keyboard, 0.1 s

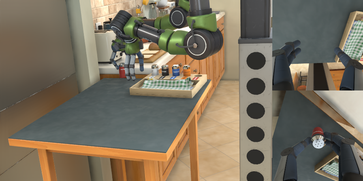R -118 437 1912, 0 100 0, 95 0 33, 30, tips 0 -24 145, 12 24 147, -12 23 146. L -30 363 1451, 3 100 8, 41 -8 91, 92, tips 0 55 146, 12 -53 147, -12 -54 147. Base. Camera 525, -3 29 96, 100 9 0

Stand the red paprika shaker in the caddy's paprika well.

R> d3 r9 s1 x15
